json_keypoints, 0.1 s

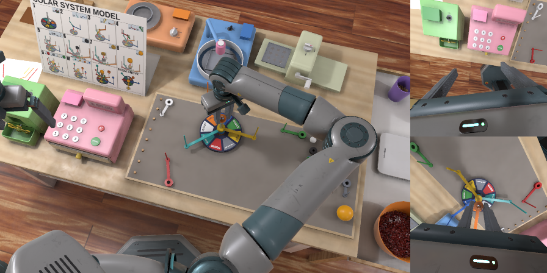R 563 -298 141, 0 0 -100, -42 91 1, 28. L 493 247 304, 0 0 -100, 0 -100 0, 128. Base. Camera 83 -232 1177, 37 -1 -93, -4 -100 -1
{"right": {"points": [563.8, -299.0, 261.3, 573.4, -320.1, 141.1, 553.2, -276.7, 141.4]}, "left": {"points": [492.7, 246.8, 424.4, 492.6, 173.0, 304.3, 492.6, 321.0, 304.5]}, "base": [0.0, 0.0, 0.000]}

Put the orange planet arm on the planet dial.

{"right": {"points": [563.5, -299.2, 243.2, 567.6, -307.6, 123.2, 559.1, -289.5, 123.3]}, "left": {"points": [492.7, 246.9, 424.6, 492.5, 173.0, 304.5, 492.6, 321.0, 304.7]}, "base": [-0.1, 0.0, 0.000]}
